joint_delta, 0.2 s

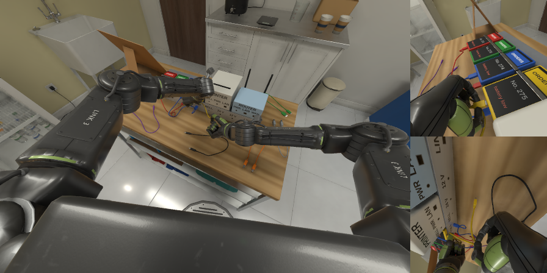R joints 72 32 -103 111 17 -42 -112, 502 36 132, 71 70 0, 0 1 -100, 0, tips 18 38 108, 19 51 109, 7 45 63, -10 43 55, -22 42 51. L joints 85 11 -112 62 56 -78 145, 647 135 77, 33 -13 -94, -27 -96 4, 1, tips 15 -35 106, 19 -56 108, 6 -45 63, -10 -42 56, -22 -41 51. Torso joints 469. Base. Head 7 57. Camera 92 9 604, 54 7 -84, 12 -99 0

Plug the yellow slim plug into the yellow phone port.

R500501500500500501500501t501512493i503489492m500500500r500500500l500500500 L501500501502499499501499t506480487i504519487m500501500r500500500l500500500 B500500500
